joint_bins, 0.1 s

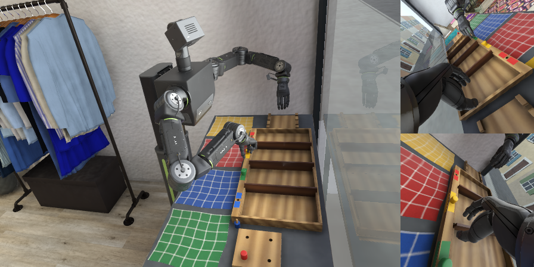R joints 38 50 -62 135 58 -64 -2, 335 -62 100, 1 0 -100, 26 97 0, 33, tips 13 16 105, 20 62 105, 6 62 105, -8 34 56, -18 33 50. L joints 75 83 -83 110 118 -63 -64, 413 309 171, 0 0 -100, -17 99 0, 39, tips 12 -14 104, 18 -65 105, 3 -65 105, -10 -66 102, -23 -67 92. Torso joints 741. Base. Camera 692 -1072 844, -43 75 -49, 90 42 -15

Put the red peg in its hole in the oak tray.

125 139 132 127 135 135 123 106 128 128 128 128 128 128 128 128 128 128 128 128 128 128 128 128 128 128 128 128 128 128 123 128 128 128 128 128 128 128 128 128 128 128 128 128 128 128 128 128 128 128
